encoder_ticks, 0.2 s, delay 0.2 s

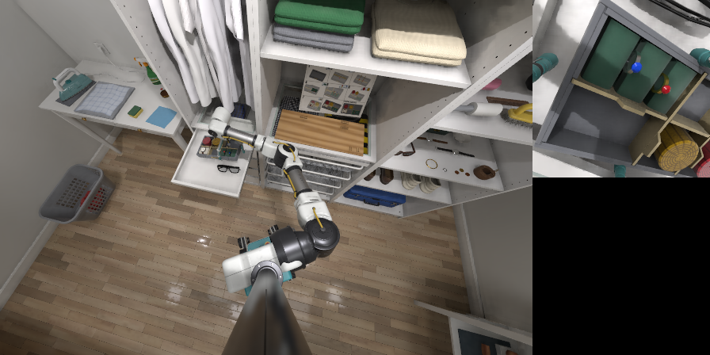R joints 74 10 -72 67 69 -96 -5, 689 -7 52, 1 2 -100, 53 85 2, 165, tips 0 -85 200, 80 43 198, -80 44 198. Torso joints 417. Base. Camera 43 -24 1026, 37 -13 -92, -33 -95 0
2888,2161,1232,2815,2833,957,1993,165,0,-85,200,80,43,198,-80,44,198,417,0,0,2048

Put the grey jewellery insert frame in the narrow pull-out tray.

2878,2140,1216,2776,2816,977,1980,150,0,-86,200,41,36,203,-42,36,203,417,0,0,2048
